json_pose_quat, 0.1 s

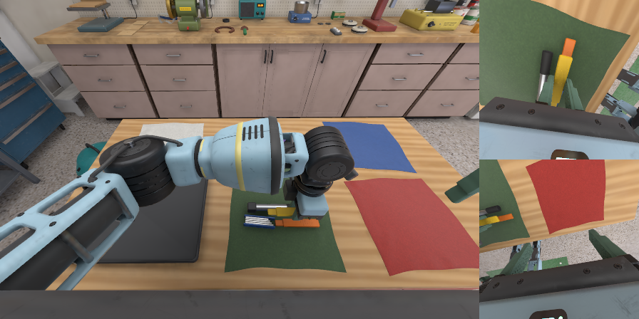R 322 -410 1098, 0 -1 -100, 0 -100 1, 110. L 378 -141 926, 0 0 -100, -100 1 0, 21. Base. Head 0 49. Camera 169 0 1357, 66 0 -75, 0 -100 0
{"right": {"position": [0.322, -0.410, 1.098], "rotation": [0.004, 1.000, 0.000, 0.001], "gripper": 0.110}, "left": {"position": [0.378, -0.141, 0.926], "rotation": [0.003, -0.704, 0.711, -0.001], "gripper": 0.021}, "base": [0.000, 0.000, 0.000], "head": [-0.001, 0.849]}

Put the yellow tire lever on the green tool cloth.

{"right": {"position": [0.323, -0.410, 1.098]}, "left": {"position": [0.375, -0.155, 0.917], "rotation": [0.001, -0.703, 0.711, -0.002], "gripper": 0.000}}
